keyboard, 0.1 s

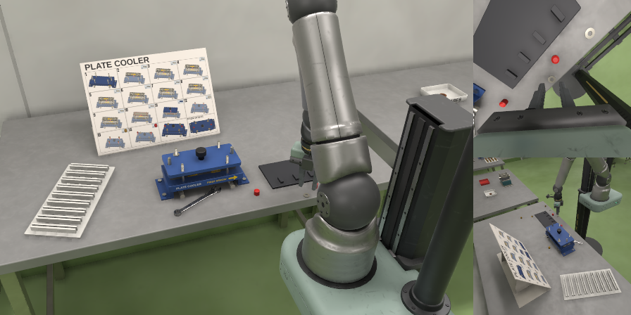R 219 810 1036, 0 100 0, 92 0 -40, 28. Camera 856, 1 57 82, 100 -2 0

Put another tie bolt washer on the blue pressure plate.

> d1 f12 w1 z3
